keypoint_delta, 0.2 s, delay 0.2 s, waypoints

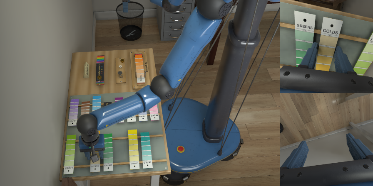R -89 1028 1543, 0 100 0, -6 0 -100, 94. L -194 1109 596, 0 100 -1, -100 0 -8, 43. Base. Camera 1121, -1 77 64, 100 1 0

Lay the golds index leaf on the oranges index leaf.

R500500500 L501500500508500501490501499 B500499500
